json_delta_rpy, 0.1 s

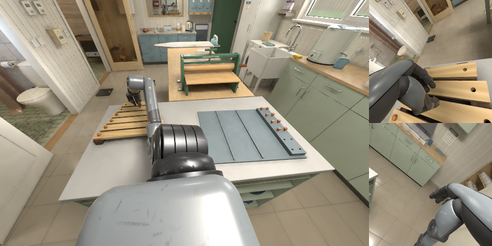R 585 -67 340, 0 0 -100, 100 0 0, 96, tips 17 -13 122, 29 106 123, 6 107 125, -18 107 121. L -167 779 104, 1 0 -100, 62 -79 0, 21, tips 17 -28 124, 25 -65 125, 6 -66 124, -13 -41 67. Base. Head 83 45. Camera 59 82 588, 9 70 -70, 99 -12 0

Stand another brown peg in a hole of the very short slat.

{"left": {"position": {"x": 23.8, "y": 2.0, "z": -0.3}, "rotation": {"roll": 0.0, "pitch": 0.0, "yaw": -2.0}}}
